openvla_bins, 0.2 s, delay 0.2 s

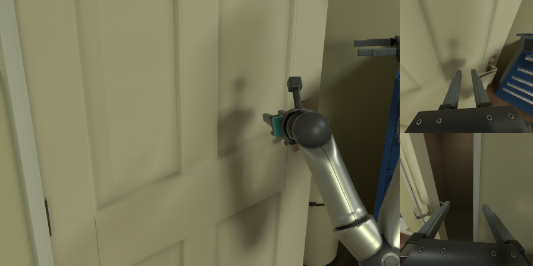R 438 -233 1818, -99 2 11, 9 -39 92, 80. L 162 -36 1445, -19 -14 97, 97 -21 16, 23. Camera 1869, -1 -86 -51

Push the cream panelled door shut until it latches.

128 128 128 128 128 128 255 131 120 151 99 131 126 5
